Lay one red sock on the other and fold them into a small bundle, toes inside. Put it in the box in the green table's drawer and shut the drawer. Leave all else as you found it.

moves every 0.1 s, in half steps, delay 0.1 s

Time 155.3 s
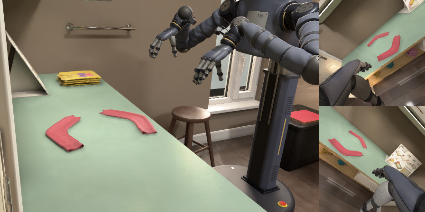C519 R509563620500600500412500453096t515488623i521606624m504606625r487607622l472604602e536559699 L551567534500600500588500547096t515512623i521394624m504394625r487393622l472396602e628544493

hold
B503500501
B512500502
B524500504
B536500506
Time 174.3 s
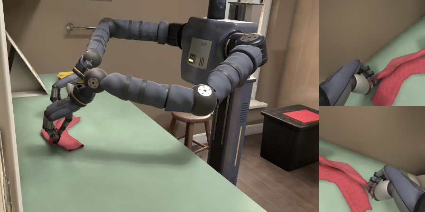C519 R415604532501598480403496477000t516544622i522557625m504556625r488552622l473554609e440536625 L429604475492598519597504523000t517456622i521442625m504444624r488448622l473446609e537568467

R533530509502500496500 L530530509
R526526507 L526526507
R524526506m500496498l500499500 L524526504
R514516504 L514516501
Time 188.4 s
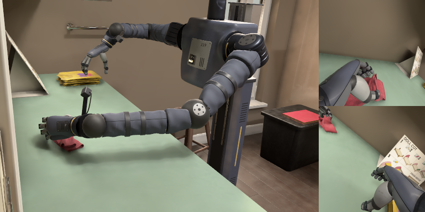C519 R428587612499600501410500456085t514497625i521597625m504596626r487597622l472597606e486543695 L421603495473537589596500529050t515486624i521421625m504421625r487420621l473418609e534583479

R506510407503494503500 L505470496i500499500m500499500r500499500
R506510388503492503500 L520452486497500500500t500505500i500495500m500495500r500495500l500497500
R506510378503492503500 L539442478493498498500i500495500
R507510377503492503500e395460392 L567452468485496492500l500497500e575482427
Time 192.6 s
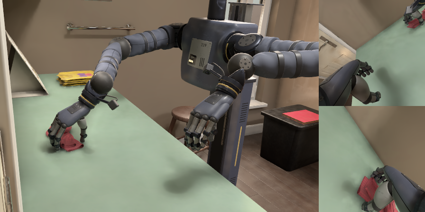C519 R435613476486598512427497431070t513500624i521587625m504583625r487582622l472583609e462550567 L534586439500600500579500561060t515491624i521416625m504416625r487416621l472413609e634530462

R498504501i500496500m500495500r500495500l500495500
Ri500496500m500495500r500495500l500495500
Ri500495500m500495500r500495500l500495500
R500504503m500495500r500495500l500495500
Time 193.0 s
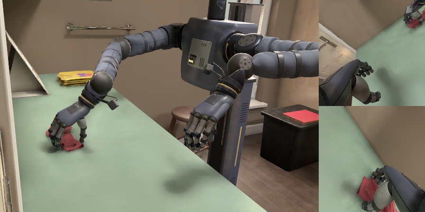C519 R434613476485598511427497431065t514500624i521585626m504577625r487576622l473576609e462550567 L534586439500600500579500561060t515491624i521416625m504416625r487416621l472413609e634530462

Rm500495500r500495500l500495500
Ri500495500m500495500r500495500l500495500
Rm500495500r500495500l500495500
Rm500495500r500495500l500495500
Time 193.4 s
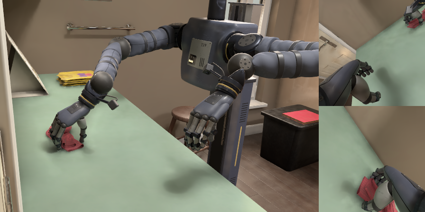C519 R434613476485598511427497431061t514501624i521582625m504570625r487570622l472570609e462550567 L534586439500600500579500561060t515491624i521416625m504416625r487416621l472413609e634530462

Ri500495500m500495500r500495500l500495500
Rm500495500r500495500l500495500
Rm500495500r500495500l500495500
Ri500495500m500494500r500495500l500495500
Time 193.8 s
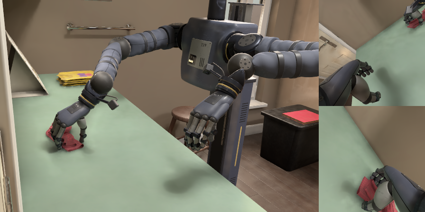C519 R434613476485598511427497431057t514501624i520581626m504564626r487563622l472564609e462550567 L534586439500600500579500561060t515491624i521416625m504416625r487416621l472413609e634530462

Rm500494500r500495500l500495500
Rm500494500r500495500l500495500
Ri501495500m500494500r500495500l500495500
Rm500494500r500494500l500494500
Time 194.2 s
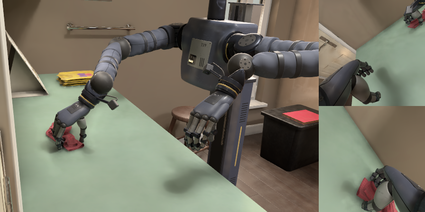C519 R434613476485598511427497431053t514501624i520580626m504557626r487557622l472557609e462550567 L534586439500600500579500561060t515491624i521416625m504416625r487416621l472413609e634530462

Ri500495500m500494500r500494500l500494500
Rm500494499r500494500l501494500
Ri500494499m500494499r500494500
Rt500504500i500499499m500498499r500499500l500499500
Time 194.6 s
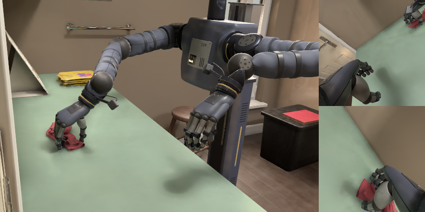C519 R434613476485598511427497432049t515501624i521579626m504550625r487550622l472550610e462550567 L534586439500600500579500561060t515491624i521416625m504416625r487416621l472413609e634530462

Rt501512501i500496499m500498499r500509499l500511500
Rt501519500i500493499m501497498l500510500
Rt502524499i500490499m501495498r500506500
Rt502525497i500489498m501494498r500498500l500498500
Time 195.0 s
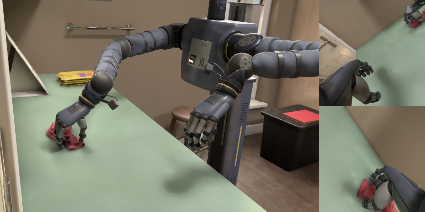C519 R435613476486598512427497432035t514509624i521572624m504546624r487556621l472558609e462550567 L534586439500600500579500561060t515491624i521416625m504416625r487416621l472413609e634530462

Rt502521497i500489499m500496499r500493500l500493500
Rt502515497i500491499r500492500l500491500
Ri500493499r500493500
Rt501511498i500495499
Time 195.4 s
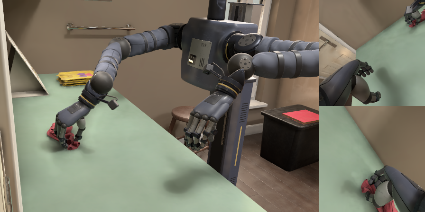C519 R435613476486598512427497432010t515527623i521559623m504544624r487550622l472551610e462550567 L534586439500600500579500561060t515491624i521416625m504416625r487416621l472413609e634530462

Rt501511498i500496500
Ri500497500
Rt501512497i500496500
Rt501513497
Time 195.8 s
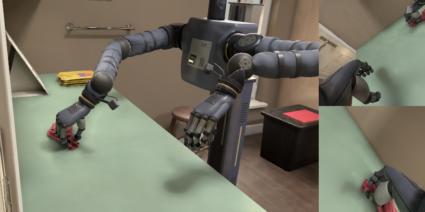C519 R435613476485598512427497431006t515529623i521555623m504545624r487547621l472549610e462550567 L534586439500600500579500561060t515491624i521416625m504416625r487416621l472413609e634530462

R498498501499502498500
R494490505494506492500i500497499e488506517
R486480511484512484500e476516533
R478466521474518475500t501505499i500499500m500497498e461512556
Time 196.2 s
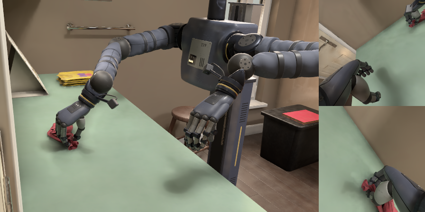C519 R434612476490599509425498434004t516531623i521554623m504546625r487547621l472549610e459551570 L534586439500600500579500561060t515491624i521416625m504416625r487416621l472413609e634530462

R473458527464522470500t500501500i500502501m500498499e451502569
R471460531459524469500t500501500
R471466534456524472500
R474474537454524473500t500503499i500499500
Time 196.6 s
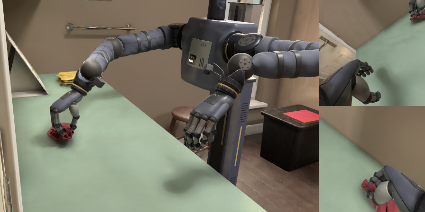C519 R429604481510598482415499447006t516530623i521555624m504546625r487547621l472549610e449553586 L534586439500600500579500561060t515491624i521416625m504416625r487416621l472413609e634530462

R474480540453524474500
R473484543452524477500
R471488547452524480500
R471494550449524482500t500502500i500501500
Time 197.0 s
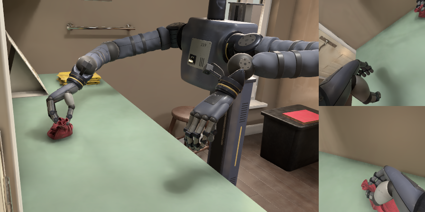C519 R424599488519583447407499464006t516530623i521555624m504546625r487547621l472549610e445563606 L534586439500600500579500561060t515491624i521416625m504416625r487416621l472413609e634530462

R471498553448524484500t500504499i500499499e510560588
R472502551449524485500t500506498i500498499m501497498
R474506553453522487500t500508498i500497499m501496498
R473512556455522490500t500509498i500497499
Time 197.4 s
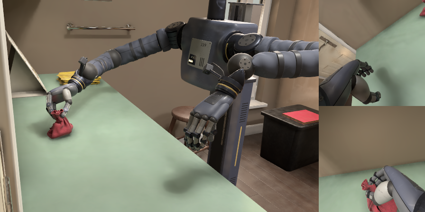C519 R418597498515555418402499481005t516531623i521554624m504546625r487547621l472549610e450577623 L534586439500600500579500561060t515491624i521416625m504416625r487416621l472413609e634530462

R473512556459520495500t501510497i499496499m500495498
R479512546466516497500t501511496
R484512534475512498500m500494497
R491508518486508499500t500510497i500496498
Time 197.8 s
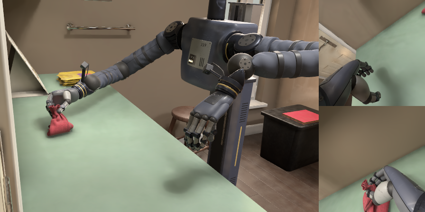C519 R412598509505531405400500494002t516533622i520554624m503547626r487547621l472549610e460591632 L534586439500600500579500561060t515491624i521416625m504416625r487416621l472413609e634530462

Rt500506498i500497498m501495497
Rt500501500i501500500m501497498
Rt499499501i500501501m501498499
R501500502t499500500
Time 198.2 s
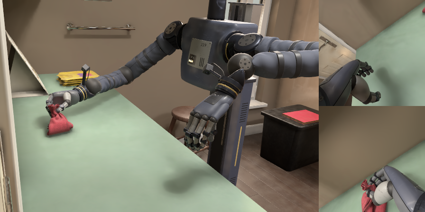C519 R412599510503527404400500497004t517532623i521555624m503546625r487547621l472549610e462593632 L534586439500600500579500561060t515491624i521416625m504416625r487416621l472413609e634530462

hold
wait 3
Rt499501500i500501500m501499499r500502500l500501500
Rt499495501i501508501m500509501r499509501l498509501
Rt499488501i501518501m500520501r499525502l498522502
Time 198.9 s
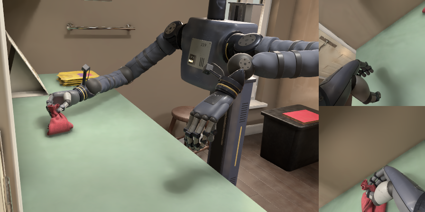C519 R412599510503527404400500497006t516531623i520556625m504547625r487548621l472550610e462593632 L534586439500600500579500561060t515491624i521416625m504416625r487416621l472413609e634530462

Rt499485501i500521500m500528501r498530500l500528500
Rt499488501i500516500m500519500r500521499
Rm500514499r502511499
Rl501505499
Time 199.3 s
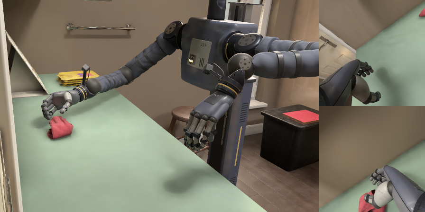C519 R412599510503527404400500497045t515516624i521578625m504574626r486577622l472578610e462593632 L534586439500600500579500561060t515491624i521416625m504416625r487416621l472413609e634530462

Rr501502500
hold
hold
L495500504500502500500t500494500i500505500m500505500r500505500l500505500
L479500512
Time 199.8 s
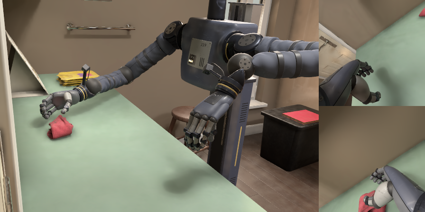C519 R412599510503527404400500497050t515514625i521579626m504579626r487580622l472582609e462593632 L534586439500600500579500561059t515490624i521416625m504416625r487416621l473413609e634530462

R500494500 L455502524500504500500i500505500m500505500r500505500l500505500
R499474506e485482510 L427504537500508500500t500496500i500505500m500505500r500505500l500505500
R501454517503498503500t500506500i500495500m500495500r500495500l500496500e474466525 L407504548500512500500t501495500i500503500m500501500
R503446539510494510500e467446548 L395504556500512500500t500501500i500501500m500501500r500501500l500501500
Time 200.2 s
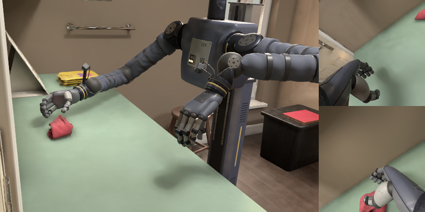C519 R412595511503527404400499497050t515514625i521579626m504579626r487580622l472581609e459590635 L523587445500600500582500557046t515484624i521423625m504423625r487423622l473421609e621542453

R507454562521488519500t500506500i500495500m500495500r500495500l500496500e468426571 L392504558500512500500t500495500i500503500m500502500r500501500l500501500
R511474585533482530500t500505500i500494500m500495500r500494500l500496500e473410593 L392502558498512501500t501483497i500510499m500506499
R512492599542478538500t501507498i500496499m500498499l500495500e485404601 L394504560498512501500t500499500i500501500m500501500
R513500603544476541500t500501500i500499500m500499500r500498500l501500500e495398598 L394504560500512503500
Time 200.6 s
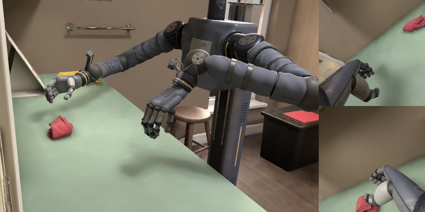C519 R414588526506545411402484486035t515522625i521572626m504572626r487572622l472576609e454573652 L500588457500600500587500550030t516473623i521430625m504426625r487424622l472422609e595557447

R513500603544476541500t500506499i500496500m500498500r500499500l500498500e506398589 L392504558500512503500
R516502604544476541500t501514497i500492499m500495499 L392504558500512500500i500498500
R516502604544476541500t500499500i500499500m500499500 L392504558500512500500
R516502604544476541500i500503500 L392504558498512501500e390510527
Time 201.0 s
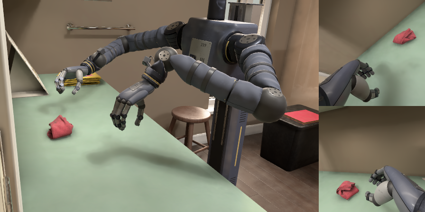C519 R417590548501573431415465462020t516532623i521566625m504568625r487571622l472573609e458553670 L477589470500600500591500542041t515481624i521425625m504424625r487424622l472422609e568563450

R517502602544476541500 L394504557500512503500e395502533
R518504600543476540500 L394502557500512503500
R517506592542478538500 L394504557500512503500
R513504575534482532500 L392506558498512501500
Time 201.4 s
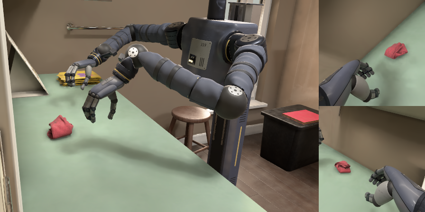C519 R420591571486589457435459436032t515524624i521570625m504570625r487570622l472573609e469542684 L454589482499600500594501534042t515482624i521425625m504424625r487424622l472422609e546564459

R509504552525488521500 L394506557500512503500
R505502525513494510500 L401508553500512503500
L410510546500510503500
L424514537
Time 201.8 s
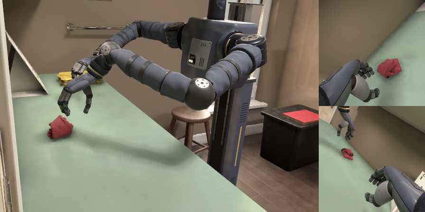C519 R421592581476592469445461426032t515524624i521570625m504570625r487570622l472573609e473540687 L432591495499600499597501525042t515482624i521425625m504424625r487424622l472422609e527562472

L439518530
L446524526
L451526525e466494544
L455524521e468488540
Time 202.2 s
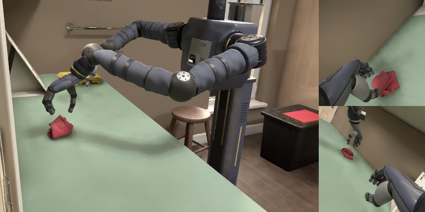C519 R421591581477592469445461426032t515524624i521570625m504570625r487570622l472573609e473540687 L419595501499600499597501524042t515482624i521425625m504424625r487424622l472422609e518561483

L464518517e477494535
L482508510
hold
hold
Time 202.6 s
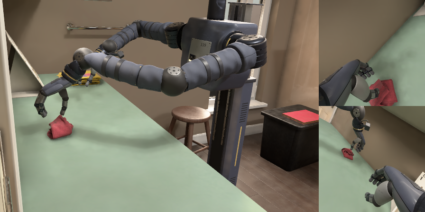C519 R421592581477592469445461426032t515524624i521570625m504570625r487570622l472573609e473540687 L413598505498600499597502524042t515482624i521425625m504424625r487424622l472422609e515560488

hold
L516504492
L531510484
L532522482
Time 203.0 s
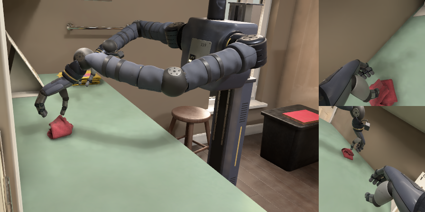C519 R421592581477592469445461426032t515524624i521570625m504570625r487570622l472573609e473540687 L415599504498600499597502524042t515482624i521425625m504424625r487424622l472422609e518562484

L522534489
L510540497
L503542500
L500540500
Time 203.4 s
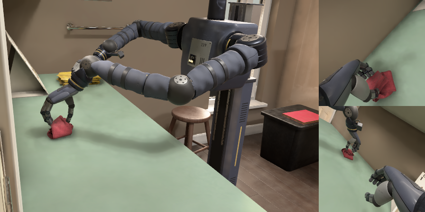C519 R421592581477592469445461426032t515524624i521570625m504570625r487570622l472573609e473540687 L419606502498600499597502524042t515482624i521425625m504424625r487424622l472422609e521566482

L502538499
L500522500
L500508500
hold
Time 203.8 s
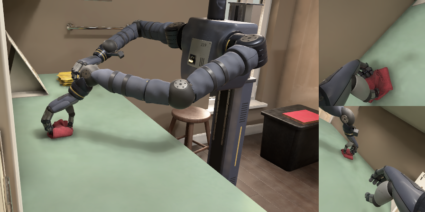C519 R421591581477592469445461426032t515524624i521570625m504570625r487570622l472573609e473540687 L419611502498600499597502524042t515482624i521425625m504424625r487424622l472422609e521568483

hold
R500500500
Lt500495500i500504500m500505500r500505500l500505500
L502506499
L502508499i500504500m500505500r500505500l500505500
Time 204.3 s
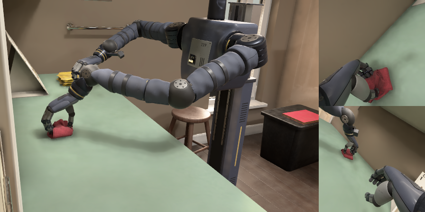C519 R421591581477592469445461426032t515524624i521570625m504570625r487570622l472573609e473540687 L419611502498600499597502524037t514480624i521428625m504428625r487428622l472426609e521569483

L500508497t501496500i500504500m500505500r500505500l500505500
Lt501496500i500504500m500505500r500505500l500505500
Lt501495500i500504500m500505500r500505500l500505500
L500510497t501500500i500505500m500505500r500505500l500505500
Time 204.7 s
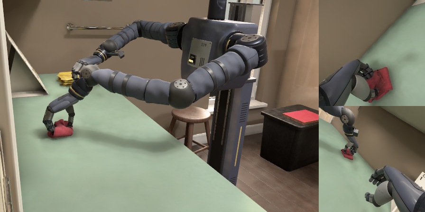C519 R421591581477592469445461426032t515524624i521570625m504570625r487570622l472573609e473540687 L419612502498600499597502524033t515480624i521431625m504433625r487433622l472431609e521569483

Li500505500m500505500r500505500l500505500
Li500505500m500506500r500505500l500505500
Lt500499500i500505500m500506500r500505500l500505500
Li500505500m500506500r500506500l500505500
